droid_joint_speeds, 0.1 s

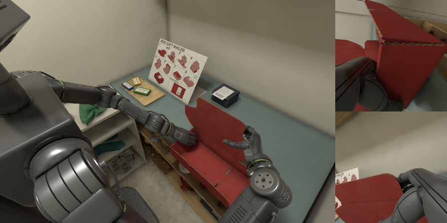R joints 4 43 16 103 99 -60 18, 506 -302 1027, 13 90 -41, 99 -8 14, 66, tips 13 0 104, 18 79 105, 4 79 105, -11 79 102, -23 80 90. L joints 49 15 -85 94 12 -46 -3, 495 -109 819, 65 5 -76, -9 100 -1, 31, tips 11 -17 105, 17 -62 106, 4 -59 106, -10 -58 102, -23 -60 92. Torso joints 731. Base. Camera 123 -425 1488, 45 55 -70, 74 -67 -6

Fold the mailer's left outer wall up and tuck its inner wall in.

[0.00, 0.00, 0.00, 0.00, 0.00, 0.00, 0.00, 0.18, 0.000, 0.000, 0.000, 0.000, 0.000, 0.000, 0.000, 0.000, 0.000, 0.000, 0.000, 0.000, 0.000, 0.000, 0.000, 0.01, 0.02, -0.01, -0.02, 0.04, 0.06, -0.03, 0.71, 0.010, -0.080, -0.020, 0.001, 0.046, -0.014, 0.000, 0.000, 0.000, 0.000, 0.012, 0.000, 0.000, 0.012, 0.000, -0.001, 0.000, 0.000, 0.00]
